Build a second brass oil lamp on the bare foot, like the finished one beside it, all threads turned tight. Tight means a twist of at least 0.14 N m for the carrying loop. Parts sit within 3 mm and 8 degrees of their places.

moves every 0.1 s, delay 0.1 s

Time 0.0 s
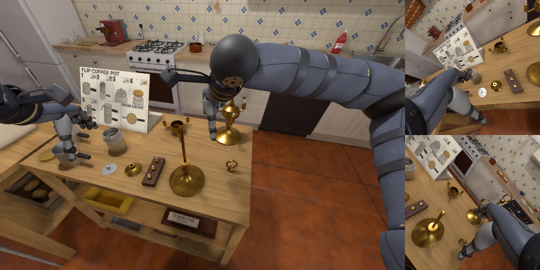C542 R501571338500600500490500600096t515488623i521606624m504606625r487607622l472604602e583538312 L416574324500600500510500400096t515512623i521394624m504394625r487393622l472396602e361564257

hold
B500500495
B500500483
B500500466
R502500500 L502500501 B500500450
R503500500 B500500438
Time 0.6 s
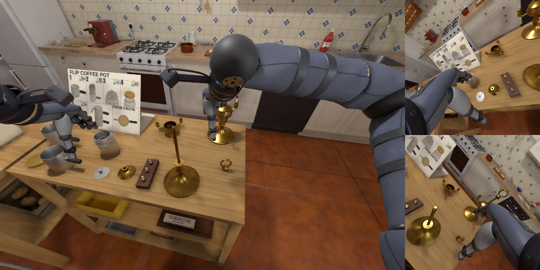C542 R501571338500600500490500600096t515488623i521606624m504606625r487607622l472604602e583538312 L416575325500600500510500400096t515512623i521394624m504394625r487393622l472396602e362564257

R503500500 L503499501 B500500432
B500500430
B500500433
B500500441
B500500453
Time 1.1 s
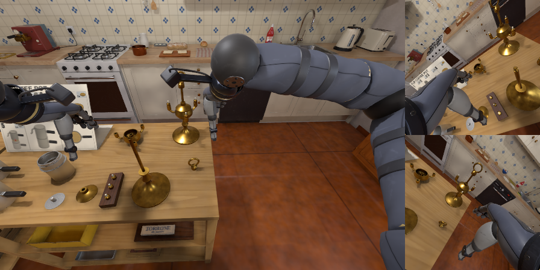C542 R501571338500600500490500600096t515488623i521606624m504606625r487607622l472604602e581538314 L416574325500600500510500400096t515512623i521394624m504394625r487393622l472396602e360564255

L499500499 B500500467
B500500484
R497500500 L498501498
hold
L498500500
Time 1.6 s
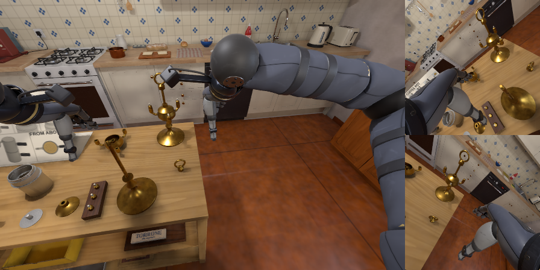C542 R500571338500600500490500600096t515488623i521606624m504606625r487607622l472604602e583538312 L416575324500600500510500400096t515512623i521394624m504394625r487393622l472396602e361564257

hold
L501499500
hold
hold
hold
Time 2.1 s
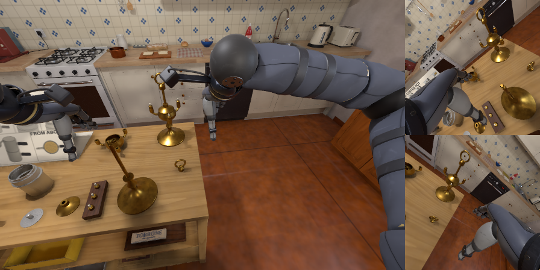C542 R500571338500600500490500600096t515488623i521606624m504606625r487607622l472604602e583538312 L416574324500600500510500400096t515512623i521394624m504394625r487393622l472396602e361564257

hold
Li501500500r500505501
Lm501500500r500528499l501515506
Li502500500m502500500r501560478l505546502
Lr502558452l507563477
Lr504532448l506545454
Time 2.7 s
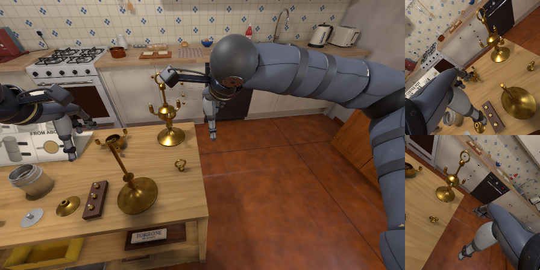C542 R500571338500600500490500600096t515488623i521606624m504606625r487607622l472604602e583538312 L416574324500600500510500400096t515512623i523395624m505394625r486443610l474431608e361564257

Lr502506468l503516461
Lr500499489l501500482
Lr500500498l500499493
L499502503t500499500m500501500r500500499
L495507511500500499500l500500498
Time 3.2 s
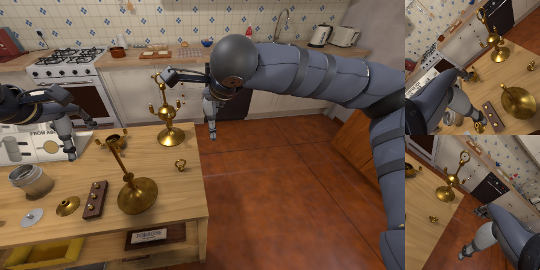C542 R500571338500600500490500600096t515488623i521606624m504606625r487607622l472604602e583538312 L416574324500600500510500400096t515512623i523394624m506394625r490460567l479461563e361564257

L490513520500500497500l501500499
L485518530501500495500
L482522536501500492500
L480525539501500490500
L480526539502499489500
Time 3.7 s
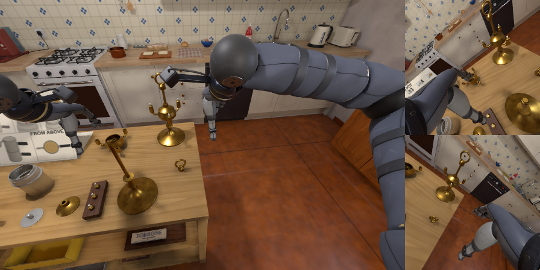C542 R500571338500600500490500600096t515488623i521606624m504606625r487607622l472604602e583538312 L410583339509600500510499400096t515511623i523394624m506395625r490460566l479461560e361569257

L480526539502499489500
L480526539502500489500
L480527539502500488500
L480528539503499488500
L481529539503499488500
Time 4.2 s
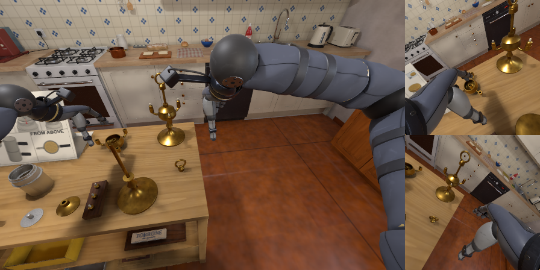C542 R500571338500600500490500600096t515488623i521606624m504606625r487607622l472604602e583538312 L400597359530595502510499400096t515511623i523394624m506395625r490460566l479461560e365577262

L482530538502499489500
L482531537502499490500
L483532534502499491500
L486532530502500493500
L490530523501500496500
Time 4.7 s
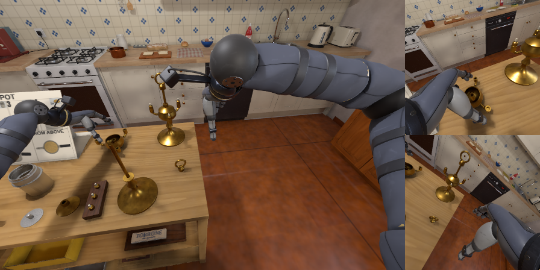C542 R500571338500600500490500600096t515488623i521606624m504606625r487607622l472604602e583538312 L392612377546588504511499401096t515511623i523394624m506395625r490460566l479461560e373583272

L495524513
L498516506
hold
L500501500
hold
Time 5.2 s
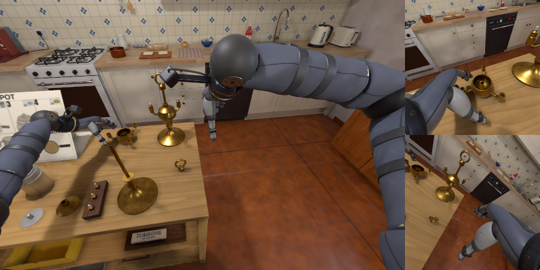C542 R500571338500600500490500600096t515488623i521606624m504606625r487607622l472604602e583538312 L389623384550587505511500401096t515511623i523394624m506395625r490460566l479461560e380586279

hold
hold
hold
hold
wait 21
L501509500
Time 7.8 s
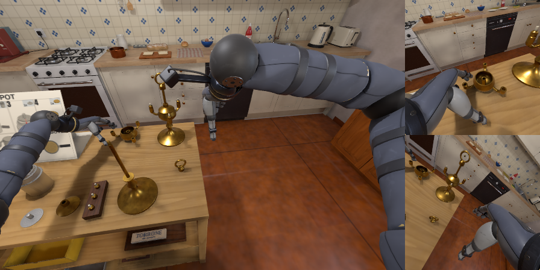C542 R500571338500600500490500600096t515488623i521606624m504606625r487607622l472604602e583538312 L389623384549587505511500401096t515511623i523394624m506395625r490460566l479461560e380586279

L501518501501499499500e502505499
L501523501
L500522500500500500500t500498501i500503501m500502500
L500519499m500503500
L499513500m500503500
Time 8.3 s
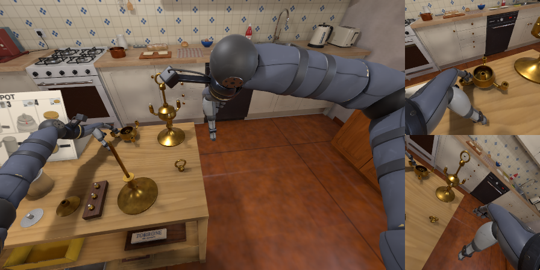C542 R500571338500600500490500600096t515488623i521606624m504606625r487607622l472604602e583538312 L389633384550586506511500401096t515510624i523396625m506396625r490460566l479461560e382589279

L501508500
L501503500i501501500
hold
Lt500495500i501505500m500504500
Lt500487500i500513500m500512500
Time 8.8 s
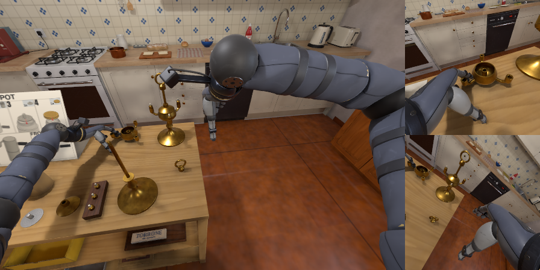C542 R500571338500600500490500600096t515488623i521606624m504606625r487607622l472604602e583538312 L389635384550586506511500401094t515508624i524399625m506399625r490460566l479461560e383590279

Lt500488500i500513500m500512500
Lt500489500i500511500m500512500
Lt500493500i500504500m500504500
Lt500484500i500508500m500508499r500500497l500500498
Lt501475497i499513499m500513498l500500497
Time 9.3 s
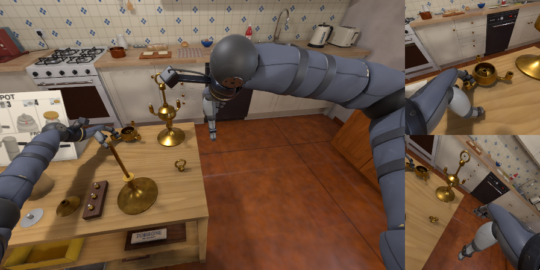C542 R500571338500600500490500600096t515488623i521606624m504606625r487607622l472604602e583538312 L389635384550586506511500401064t515492624i523414625m506412625r490460566l479461560e383590279

Lt500502500i501500500m500502500r500500501l500500501
Li501495500l500500502
Lm500494501
Lt500506500
hold
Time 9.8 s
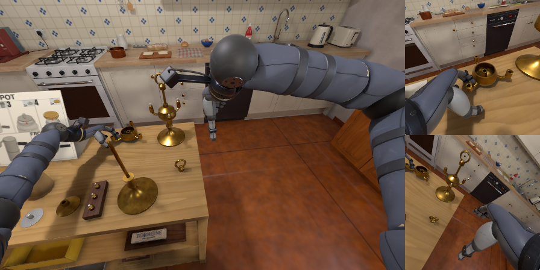C542 R500571338500600500490500600096t515488623i521606624m504606625r487607622l472604602e583538312 L389635384550586506511500401060t515490624i524415625m506415625r490460566l479461560e383590279

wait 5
Lt500508500i500492500m500492500
Lt500516500i500483500m500484500
Lt500518499i499485500m500482500
Li499489499
Li500494499
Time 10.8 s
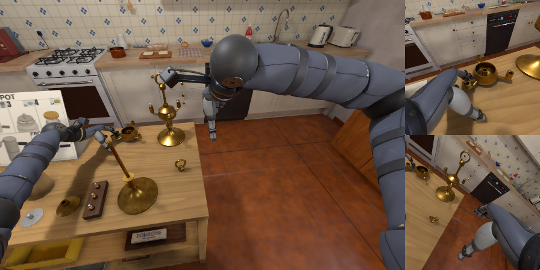C542 R500571338500600500490500600096t515488623i521606624m504606625r487607622l472604602e583538312 L389635384550586506511500401096t515510624i523398625m506396625r490460566l479461560e383590279

hold
hold
hold
L500495500i500501500
L500488500
L500481500
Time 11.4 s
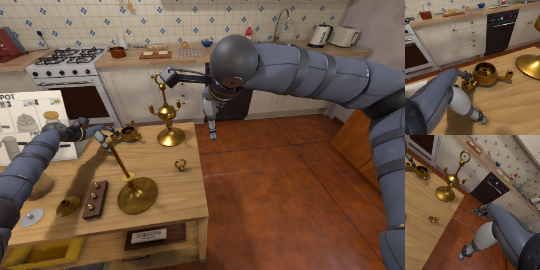C542 R500571338500600500490500600096t515488623i521606624m504606625r487607622l472604602e583538312 L389634384550586506511500401096t515511623i523395625m506395625r490460566l479461560e382590279

L500479499
L499479499
L499481500
L500486500
hold
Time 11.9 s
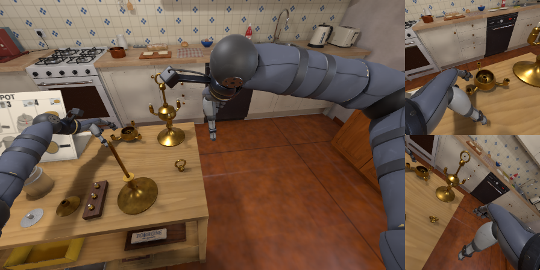C542 R500571338500600500490500600096t515488623i521606624m504606625r487607622l472604602e583538312 L389623384550586506511500401096t515511623i523395624m506395625r490460566l479461560e380586279

hold
hold
hold
hold
L505497505500497500500
L510495511500493500500
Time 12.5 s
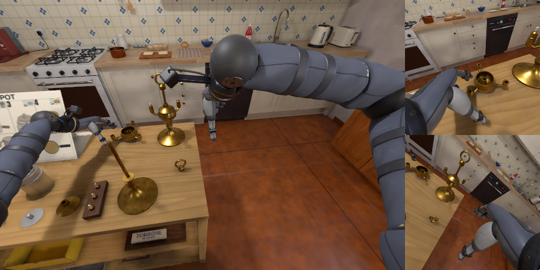C542 R500571338500600500490500600096t515488623i521606624m504606625r487607622l472604602e583538312 L389622384550586506513500401096t515511623i523395624m506395625r490460566l479461560e380586279

L513493515500489500500
L514494516500485501500
L516494517500483501500
L516495517500483500500
L515498517500484500500e507497509
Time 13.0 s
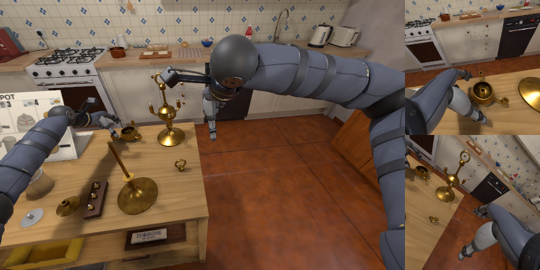C542 R500571338500600500490500600096t515488623i521606624m504606625r487607622l472604602e583538312 L397619394546587519538500408096t515511623i523395624m506395625r490460566l479461560e382586282

L514502516500485500500e508497509
L511507512500489500500
L506510507500494500500
L502509502
hold
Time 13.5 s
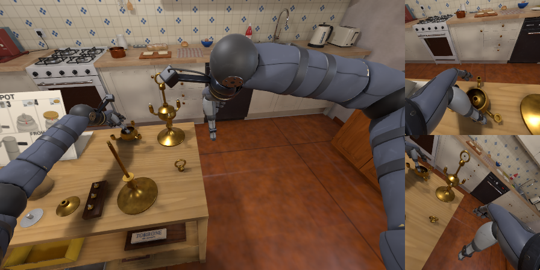C542 R500571338500600500490500600096t515488623i521606624m504606625r487607622l472604602e583538312 L401622399542587526553500415096t515511623i523395624m506395625r490460566l479461560e386586285

hold
hold
hold
L500509500501499500500
L500519500
L500524499
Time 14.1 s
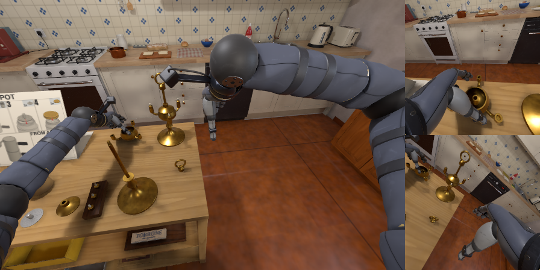C542 R500571338500600500490500600096t515488623i521606624m504606625r487607622l472604602e583538312 L401625399542587527553501415096t515511623i523395624m506395625r490460566l479461560e386586285

L500522500t500498501i500502501m500502500
L500518500
L501513500
hold
hold
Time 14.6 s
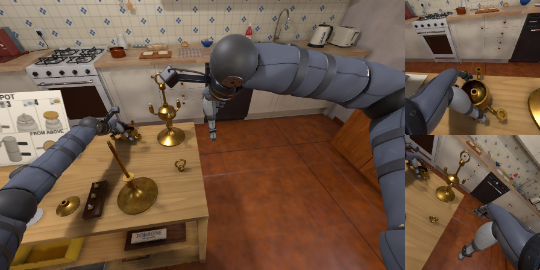C542 R500571338500600500490500600096t515488623i521606624m504606625r487607622l472604602e583538312 L401635399542587527553501415096t515509624i523397625m506397625r490460566l479461560e388591285

L500500499
Lt500491500i500508500m500508500
Lt500488500i500511500m500512500
Lt500489500i501510500m500512500
Lt500493500i501502500
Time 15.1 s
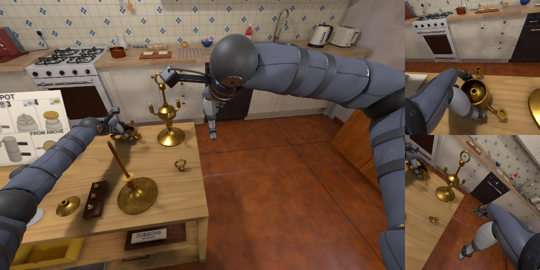C542 R500571338500600500490500600096t515488623i521606624m504606625r487607622l472604602e583538312 L401635399542587527553501415078t515500624i524407625m506406625r490460566l479461560e388591284

Lt500492501i500502501m500502500r500500499l500500499
Lt500481501i499507501m500507500r500500497l500500497
Lt501473500i499512501m500511499l501500497
Lt501475500r500500497
Lt501474499i499514500m500514499r500500497l501500497
hold
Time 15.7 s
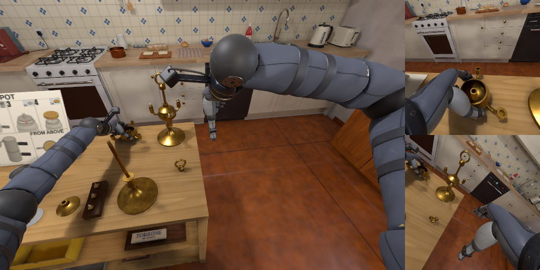C542 R500571338500600500490500600096t515488623i521606624m504606625r487607622l472604602e583538312 L401635399542587527553500415076t516498625i524407626m506407625r490460562l479461557e388591284

Lr500500497
Lr500500497l500500498
hold
L500495500r499499498l500500498
L500486500
L501473498500501500500
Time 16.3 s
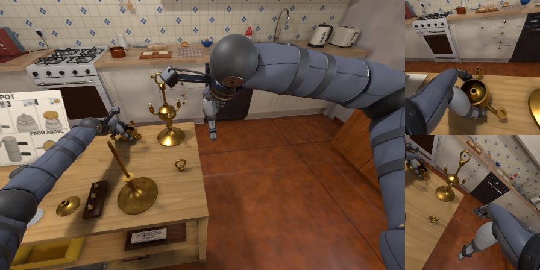C542 R500571338500600500490500600096t515488623i521606624m504606625r487607622l472604602e583538312 L401634399542587527553500415075t516498625i524408626m506407625r490460558l479460553e388590284

L503463493500504500500r500499499l500499499
L506455486500507500500
L508452479500510500500
L511452473500512499500r500499499l500499499e478483484
L513455469500514499500
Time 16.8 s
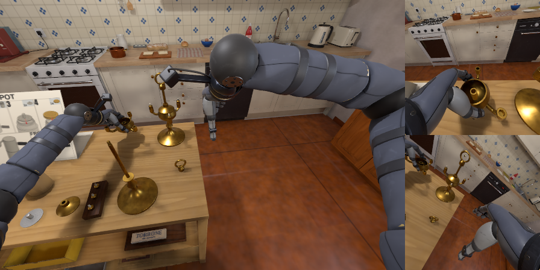C542 R500571338500600500490500600096t515488623i521606624m504606625r487607622l472604602e583538312 L404613392545587522544500410075t515498625i524408626m506407625r490459557l479459552e379583279

L514456466500515500500
L516458465500516500500
L516459464500517500500
L516461462500518499500
L517462461499518499500
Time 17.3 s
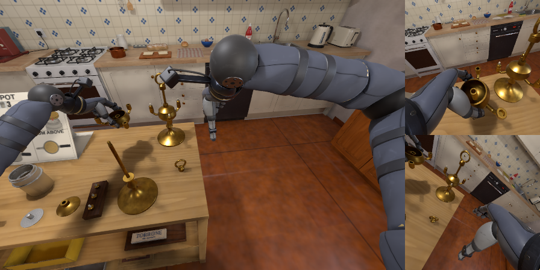C542 R500571338500600500490500600096t515488623i521606624m504606625r487607622l472604602e583538312 L412592373549587509517501401075t515498625i524408626m506407625r490458556l478459551e370577271

L517463461499517500500
L518463461500517500500
L518465460500517499500
L518466459500516499500e493488492
L519467458499516499500e493487492
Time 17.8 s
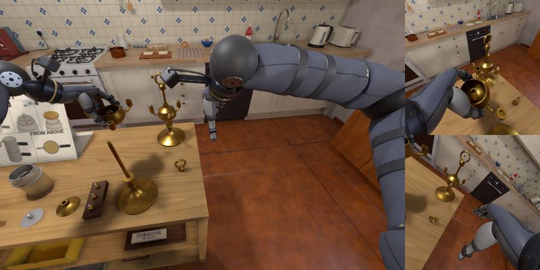C542 R500571338500600500490500600096t515488623i521606624m504606625r487607622l472604602e583538312 L421574352549587494487501401075t515498625i524408626m506407625r490458556l478459551e366571266

L519468456499515500500
L520470455500514500500
L520476456500511499500
L519484457499507499500
L515496466499504499500
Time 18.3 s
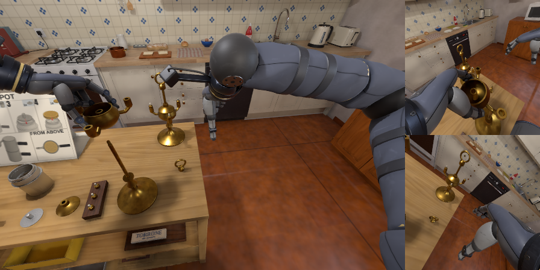C542 R500571338500600500490500600096t515488623i521606624m504606625r487607622l472604602e583538312 L431559329547587483465501406075t515498625i524408626m506407625r490458556l478459551e363566261

L509507480
L504510491
hold
L500501500
hold
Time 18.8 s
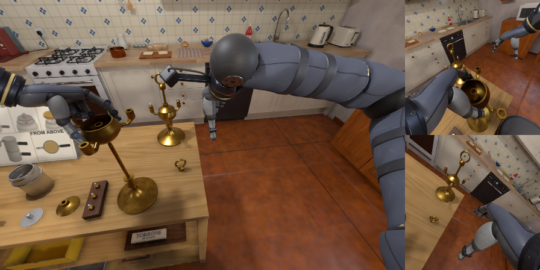C542 R500571338500600500490500600096t515488623i521606624m504606625r487607622l472604602e583538312 L434562321547586482462501407075t515498625i524408626m506407625r490458556l478459551e361567256

hold
hold
L500500499500500501500
L501502499501501503500
L501503499501501504500
L501504500501501503500
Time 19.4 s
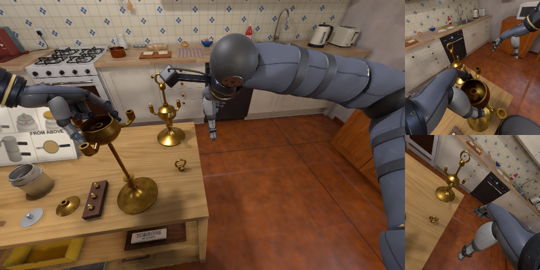C542 R500571338500600500490500600096t515488623i521606624m504606625r487607622l472604602e583538312 L434562321545587482462500408075t515498625i524408626m506407625r490458556l478459551e361567256

L501504500
L501505499
L500504498
L501504498
L502504498
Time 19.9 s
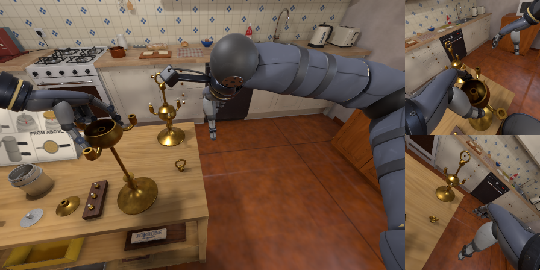C542 R500571338500600500490500600096t515488623i521606624m504606625r487607622l472604602e583538312 L435565320543589482461500408075t515498625i524408626m506407625r490458556l478459551e361567256

L501504499
L500503499
L499501500
L498501502
L497502503
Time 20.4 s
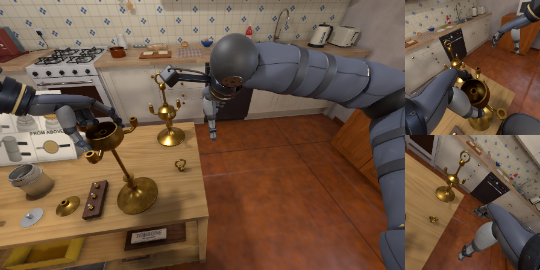C542 R500571338500600500490500600096t515488623i521606624m504606625r487607622l472604602e583538312 L435567320543589482461500408075t516498625i524408626m506407625r490458556l478459551e361568255

L497502503
L499502501
L501502499t499473499i498514501m501513499r499499499
L501503499
L501503499
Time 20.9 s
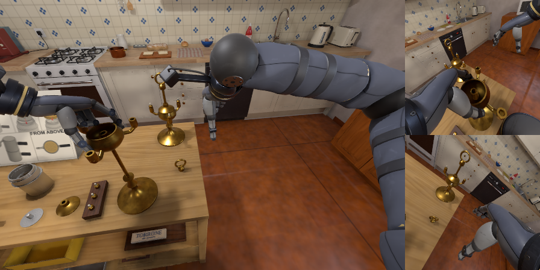C542 R500571338500600500490500600096t515488623i521606624m504606625r487607622l472604602e583538312 L434569321543589482461500408075t515498625i523407626m506407625r490457556l478459551e360569254

hold
hold
Lt502473499
hold
hold
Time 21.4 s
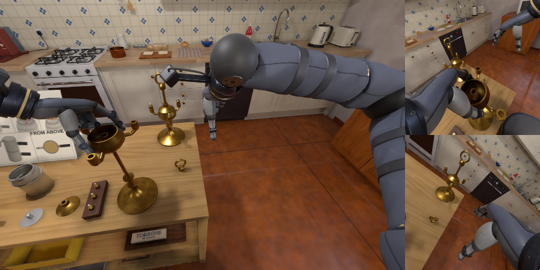C542 R500571338500600500490500600096t515488623i521606624m504606625r487607622l472604602e583538312 L434570321543589482461500408075t514498625i523408626m506407625r490457556l478459551e360569254

L500508500
L500518500t503473499
L500526499
L499528499
L500529500
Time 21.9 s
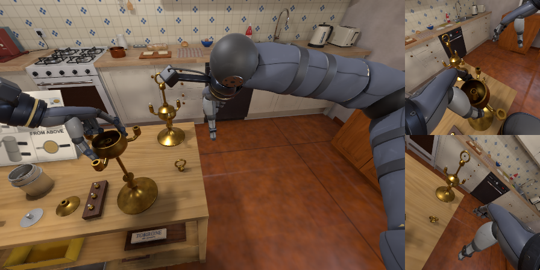C542 R500571338500600500490500600096t515488623i521606624m504606625r487607622l472604602e583538312 L434576321543589482461500408075t515498625i523408626m506407625r490457556l478459551e360570251

L500528500
L500529500
L500529499
L500529499
L500527500
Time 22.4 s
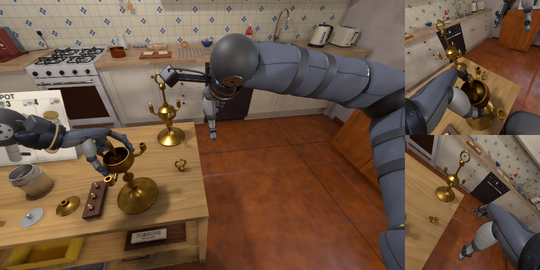C542 R500571338500600500490500600096t515488623i521606624m504606625r487607622l472604602e583538312 L434594320543589482461500408075t515498625i523408626m506407625r490457556l478459551e359573244

L500522500
L500517500
L500511499e499499496
L500506499e499497498
L500502500
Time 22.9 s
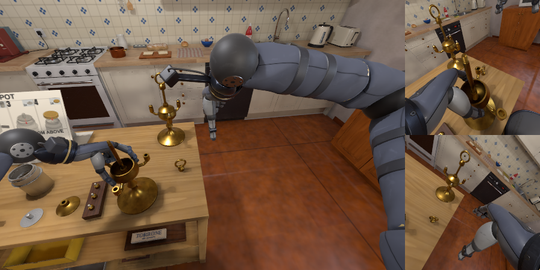C542 R500571338500600500490500600096t515488623i521606624m504606625r487607622l472604602e583538312 L434604320543589482461500408075t515498625i523408626m506407625r490457556l478459551e359575242

L500500500
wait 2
L500500500t501486500i499507500m500507499
Lt499500500i500501500m500501500
Lt500501500i500499500m500498500
Lt500502500i500497500m500497500
Lt500503500i500496500m500496500
Lt500507500i500496501m500493500r500501502l500501502
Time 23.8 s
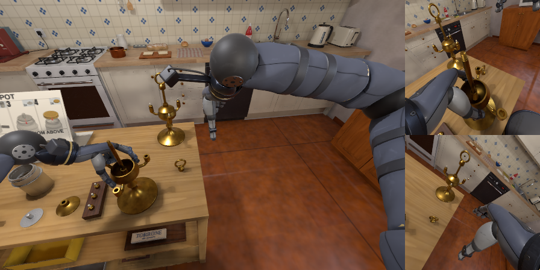C542 R500571338500600500490500600096t515488623i521606624m504606625r487607622l472604602e583538312 L434604321543589482461500408081t515501625i523405626m506405625r490457556l478459551e358574242

Li500495500m500494500r500502506l501503504
Li500497500r500501504l501502506
Lt500501500r501502504l501501503
Lt500501500i500497499r501502503l500500502
Lr500502503l500500502
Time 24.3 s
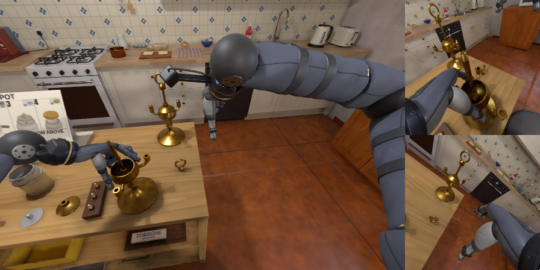C542 R500571338500600500490500600096t515488623i521606624m504606625r487607622l472604602e583538312 L434604321543589482461500408094t515508624i523400626m506398625r490459561l479461556e358574242

L500499500r500500502
L497495501r500500502l501500502
L494488502r500499501
L491481504r500499501l500500501
L488476505500499500500r500499501
